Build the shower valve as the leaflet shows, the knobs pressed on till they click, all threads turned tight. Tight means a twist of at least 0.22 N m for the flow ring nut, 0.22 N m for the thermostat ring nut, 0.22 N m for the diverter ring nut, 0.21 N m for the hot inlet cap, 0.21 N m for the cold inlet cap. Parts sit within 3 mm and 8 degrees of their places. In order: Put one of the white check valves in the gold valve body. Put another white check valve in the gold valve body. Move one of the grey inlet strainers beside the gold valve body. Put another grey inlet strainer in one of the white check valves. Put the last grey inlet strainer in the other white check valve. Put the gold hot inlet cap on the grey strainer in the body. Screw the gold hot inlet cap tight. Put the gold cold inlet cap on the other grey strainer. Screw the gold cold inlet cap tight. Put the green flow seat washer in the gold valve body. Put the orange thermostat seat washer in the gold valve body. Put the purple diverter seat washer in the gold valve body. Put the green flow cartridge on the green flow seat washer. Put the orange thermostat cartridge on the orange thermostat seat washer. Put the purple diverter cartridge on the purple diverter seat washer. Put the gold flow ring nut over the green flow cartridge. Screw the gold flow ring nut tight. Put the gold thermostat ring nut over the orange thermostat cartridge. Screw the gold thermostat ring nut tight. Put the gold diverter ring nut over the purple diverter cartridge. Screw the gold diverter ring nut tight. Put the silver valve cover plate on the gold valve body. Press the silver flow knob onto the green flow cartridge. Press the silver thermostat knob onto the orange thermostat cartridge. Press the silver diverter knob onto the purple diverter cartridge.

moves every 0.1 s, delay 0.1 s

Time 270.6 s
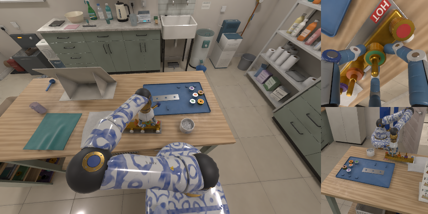C554 R484664342500600500517500402037t500474646i525514646m479514646e463578266 E496554

R500494500500454500500t500496500i502501500m497502500e509483501
R501493500500446500500i502501499m497502499e511480501
R500493500501445500500e514478503
R500496500500444500500t500499500i501501500m497501500e515478504
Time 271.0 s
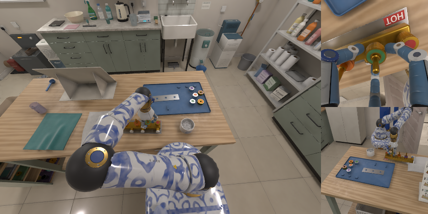C554 R484662342500600500569500428043t500470646i526515646m477515645e467572267 E496554

R501499500500444500500t500499500m497501501e515479506
R500502500500444500500i501501501
R500505499500445500500t500499500m498500501
R500506500500445500500e515483511
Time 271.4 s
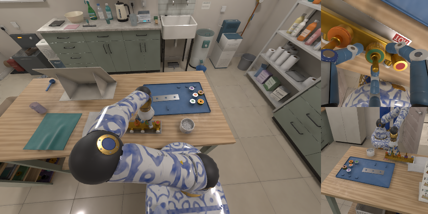C554 R484662342500600500599500516047t500469646i528516646m473516646e475560271 E496554

R501506500500448500500e513486511
R500503500500468500500t500499500
hold
R500500500500499500500
